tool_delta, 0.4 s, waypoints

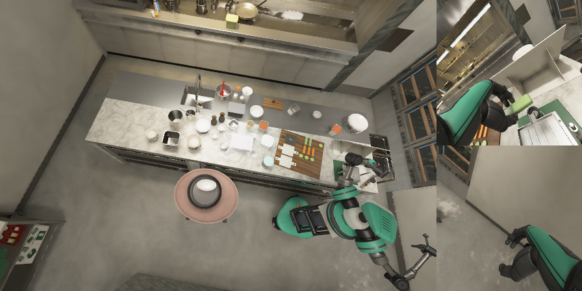R 1752 1652 -223, -1 100 0, 99 1 -13, 43, tips 15 18 124, 24 76 125, 6 76 125, -10 41 66, -21 39 60. L 1526 1652 493, 1 98 19, -10 19 -98, 21, tips 16 -28 124, 24 -64 126, 6 -64 125, -10 -43 56, -22 -41 51. Base. Camera 1925, 5 93 37, 100 -5 0

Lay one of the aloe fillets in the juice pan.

R500497499500500500501t500500500i500500500m500500500r500500500l500500500 L497500499500500500486t501487497i498506498m500506498r500500500l500500500 B466516462
